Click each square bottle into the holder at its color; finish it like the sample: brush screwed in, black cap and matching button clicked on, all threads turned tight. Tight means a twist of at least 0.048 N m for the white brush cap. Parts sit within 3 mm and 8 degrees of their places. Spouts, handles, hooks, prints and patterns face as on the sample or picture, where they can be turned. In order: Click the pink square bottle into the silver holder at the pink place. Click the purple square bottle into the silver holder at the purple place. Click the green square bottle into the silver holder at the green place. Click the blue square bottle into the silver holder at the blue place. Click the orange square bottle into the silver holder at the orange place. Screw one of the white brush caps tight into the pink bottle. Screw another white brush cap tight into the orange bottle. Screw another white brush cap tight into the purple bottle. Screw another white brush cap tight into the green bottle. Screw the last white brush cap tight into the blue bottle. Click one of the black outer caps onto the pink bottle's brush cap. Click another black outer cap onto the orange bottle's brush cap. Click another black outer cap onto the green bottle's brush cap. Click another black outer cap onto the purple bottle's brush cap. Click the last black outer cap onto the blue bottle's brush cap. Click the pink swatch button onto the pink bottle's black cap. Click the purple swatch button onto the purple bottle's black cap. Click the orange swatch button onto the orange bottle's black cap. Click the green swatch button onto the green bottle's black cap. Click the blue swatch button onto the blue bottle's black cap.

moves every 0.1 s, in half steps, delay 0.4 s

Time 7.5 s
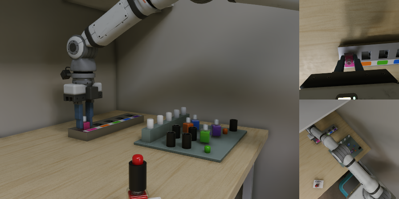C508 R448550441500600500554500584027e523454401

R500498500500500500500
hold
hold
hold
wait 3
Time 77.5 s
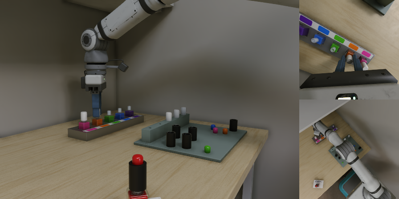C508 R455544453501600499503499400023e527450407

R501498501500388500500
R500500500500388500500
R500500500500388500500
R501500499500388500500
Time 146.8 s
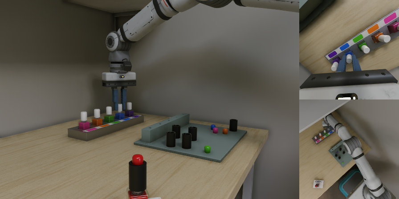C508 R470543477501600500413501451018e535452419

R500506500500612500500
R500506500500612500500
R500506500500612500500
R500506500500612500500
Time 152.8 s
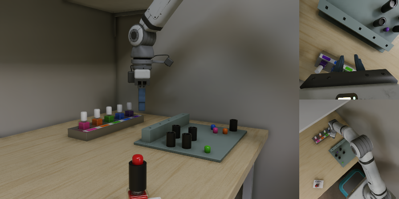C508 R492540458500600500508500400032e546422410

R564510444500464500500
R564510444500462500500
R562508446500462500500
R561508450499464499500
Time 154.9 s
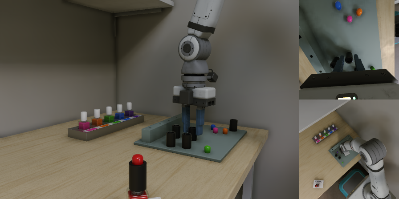C508 R527550428501600500573499432032e556407402

hold
hold
hold
R500482500
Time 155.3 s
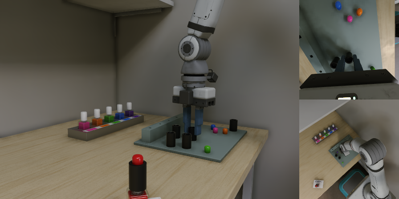C508 R527551428501600500573499432024e556407402

R497462500
R484446502500496500500
R468440505500488500500
R441452510500476500500
R421470514500466500500
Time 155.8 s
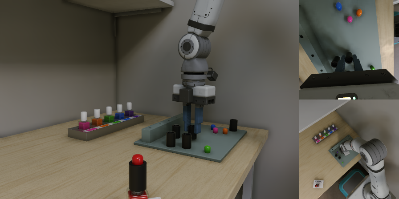C508 R527548428501600500573499432024e557406401

R408484515500462500500
R406490515500460500500
R404492514499460501500
R403494515499460501500
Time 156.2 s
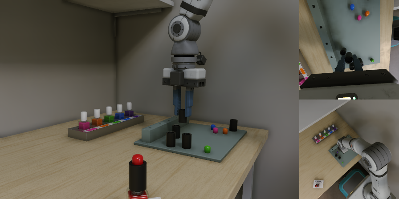C508 R518537430501600500581499441024e559401396

R404494517500460500500
R406492515501460501500
R406492515500462503500
R406492515499462501500
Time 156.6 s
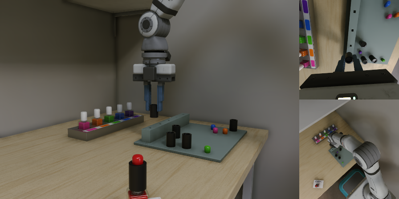C508 R497535433501600499595499468024e551408396

R406494515500460500500
R406494515501460501500
R406492515501460501500
R410492517500462500500
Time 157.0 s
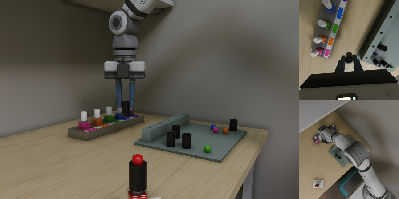C508 R477534437501600500600499497024e541417397

R428494512499470501500
R451496508500480503500
R476496505501490501500
R493498502
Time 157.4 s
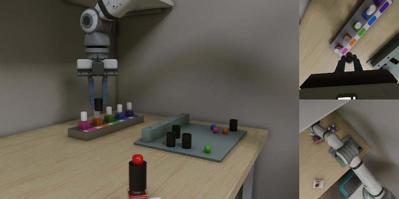C508 R457532440502600500596499527024e531432399

hold
hold
R500498500
hold
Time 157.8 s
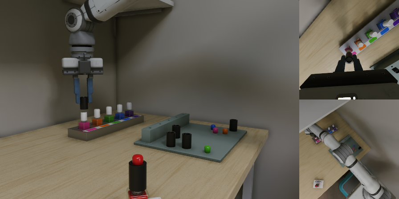C508 R448532442501600500592499539024e525444400

R500506500
R499516499497500500500
R499524499
R499528501
R500530500
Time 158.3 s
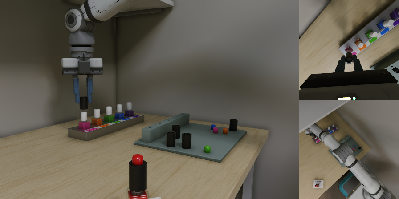C508 R448532442501600500592499539024e525444400

R500530500
R501528499
R501526499
R501530499
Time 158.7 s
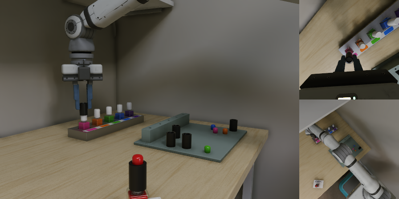C508 R447537442501600499592499539024e524447400

hold
hold
hold
R501520499
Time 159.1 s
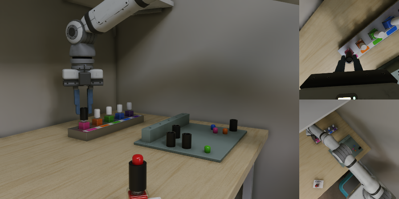C508 R448540442500600500592500539024e524449400

R500512500
R500504500
R499496501
hold
R499494501
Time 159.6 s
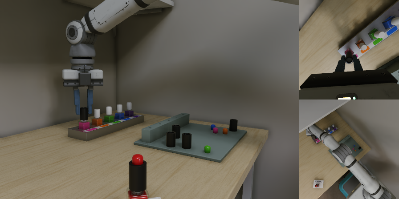C508 R448540441500600499592500539024e524449401

hold
hold
R500500500
hold
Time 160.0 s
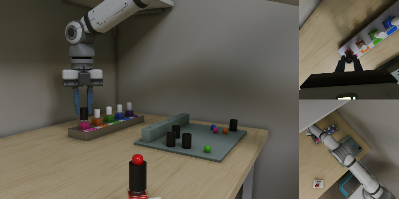C508 R447540442501600499592499539024e524449401

hold
hold
R500500500500500500510
R500500500500500500509
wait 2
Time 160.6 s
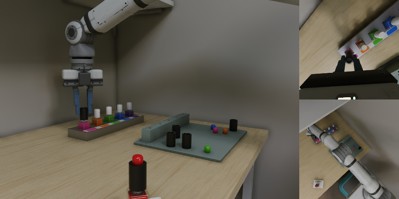C508 R447540442501600499592500539024e524449401

R500492500
R500478500
R503466500
R513466498
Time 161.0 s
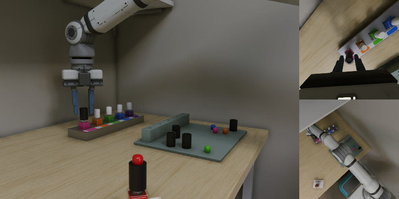C508 R447540442501600499592500539033e524449401

R532478498500498500500
R561496494500494500500
R585508489500490500500
R597514487500488500500
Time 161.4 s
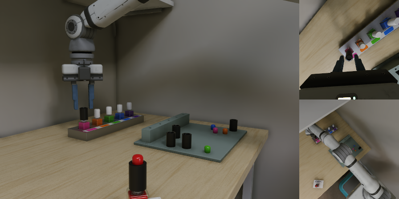C508 R448535442501600499592500539033e525447400

R602516489500488500500
R604516489501488499500
R606516487501488499500
R604518489499488499500
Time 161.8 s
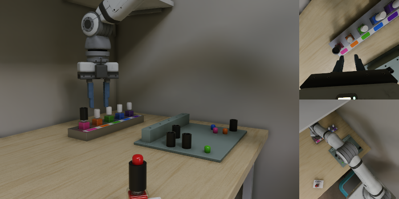C508 R462535440501600499590500544033e531433399

R604518489499488499500
R604518489500490500500
R600516487500490500500
R596514489500490500500
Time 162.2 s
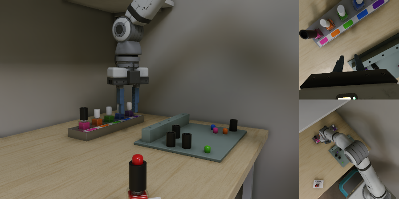C508 R484539437500600500586500552033e541419399

R580514491500490497500
R554512493
R527508498500496500500
R511504500
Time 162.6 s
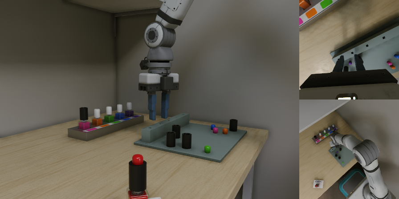C508 R506542435500600499581500558033e550410400

hold
hold
R500512500
R500524500
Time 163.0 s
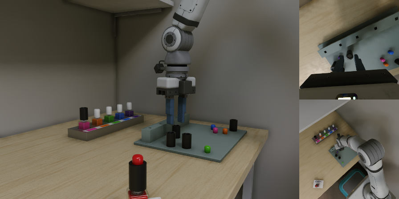C508 R516544434500600499578500562033e555407401

R500528500
R500526500
R500516500
hold
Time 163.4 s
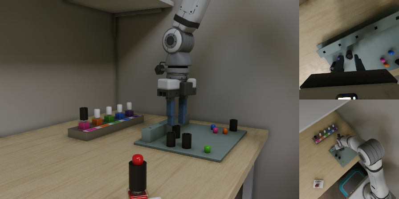C508 R516545434500600499578500562033e554408401

hold
R500500500500500497468
R500500500
R500500500500500500500
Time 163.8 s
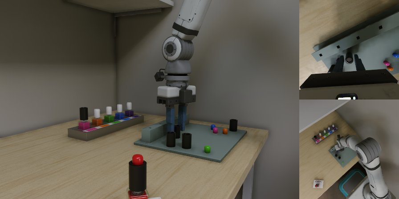C508 R516551434500600499578500562033e552411403

hold
hold
hold
hold
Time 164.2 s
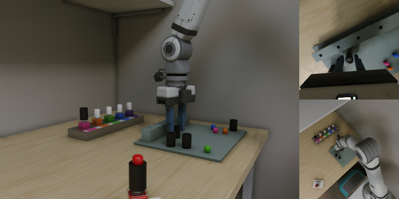C508 R516551434502600499578499562028e552411403

hold
R500482500
R497464500
R493450502
R482448505
R452456516
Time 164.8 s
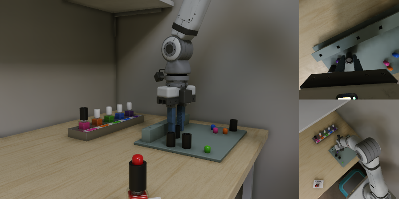C508 R516551434501600499578499562024e552411403

R421470525
R399480531
R393486534
R392486533
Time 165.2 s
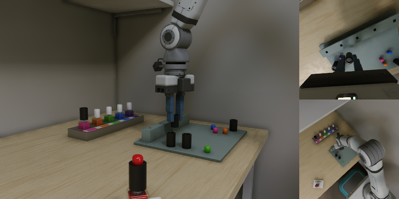C508 R514541434501600500578500562024e555406400

R393486534
R392486533500500500500
R393488534
R396488534
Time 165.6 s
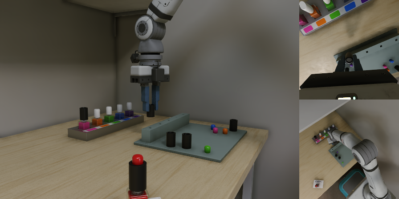C508 R495536441502600499578499562024e548413400

R405488531
R430490522
R457496514
R480496506
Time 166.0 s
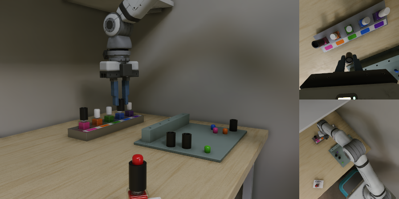C508 R472534448503600499578499562024e537427403

hold
hold
hold
R497510503
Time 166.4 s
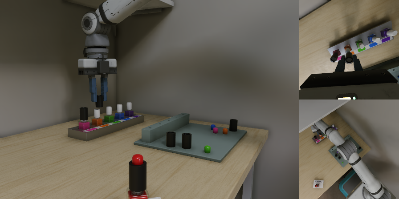C508 R456532453502600499578499562024e529443406

R494520503499500501500
R496528502
R500528500
R500530500
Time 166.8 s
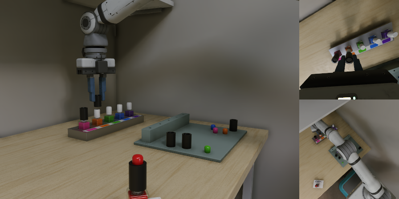C508 R456532453502600499578499562024e529443406

R500530500
R501528499
R503528497
R503530497
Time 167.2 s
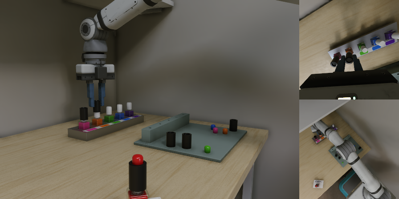C508 R455536453501600499578500562024e528447407

hold
hold
hold
R501520499
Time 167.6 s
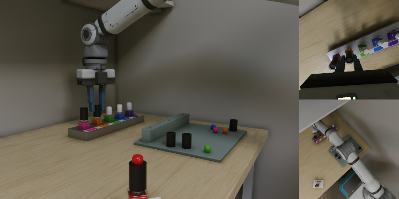C508 R455540453500600499578500562024e528448407

R500512500
R500504500
R500498500
R499496501
hold
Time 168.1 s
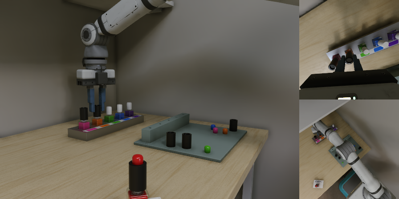C508 R455540453501600499578500562024e528449407

hold
R500496500500500500510
R500496500500500500509
hold
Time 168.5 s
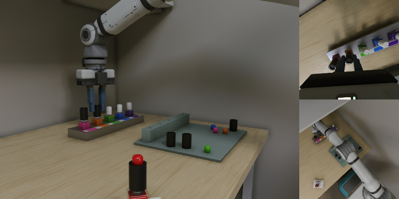C508 R455540453501600499578500562024e528449407

hold
R500496500
R500482500
R501466499
R514456491
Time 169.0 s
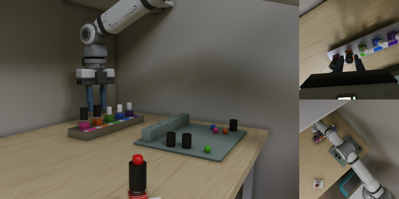C508 R455540453501600499578500562033e528449407

R531460479
R557480460500496500500
R580504444500492500500
R593518437500492500500
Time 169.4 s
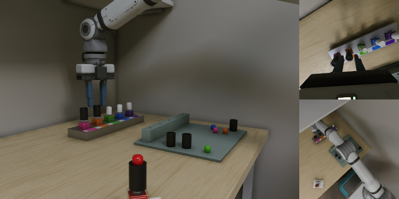C508 R455535453501600499578500562033e528447407

R593524437500494500500
R593526437500492500500
R594528435500492500500
R594528435499492499500
